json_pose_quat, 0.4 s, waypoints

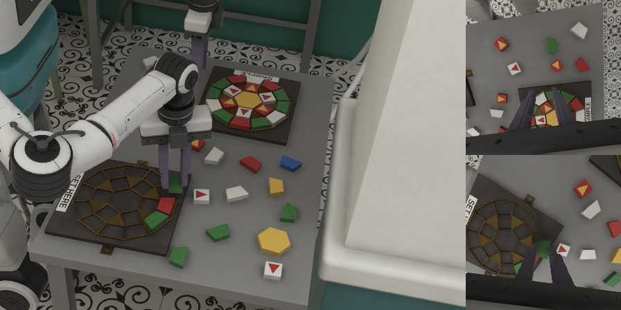R 443 -143 904, 1 0 -100, 92 39 1, 26. L 424 165 951, 0 0 -100, 0 100 0, 37. Base. Camera 655 -1115 1896, -8 73 -68, 98 18 8
{"right": {"position": [0.443, -0.143, 0.904], "rotation": [0.005, 0.551, 0.834, 0.003], "gripper": 0.026}, "left": {"position": [0.424, 0.165, 0.951], "rotation": [0.000, 0.000, -1.000, 0.000], "gripper": 0.037}, "base": [0.000, 0.000, 0.000]}

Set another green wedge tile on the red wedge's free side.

{"right": {"position": [0.427, -0.143, 0.898], "rotation": [0.002, 0.501, 0.865, 0.001], "gripper": 0.017}}
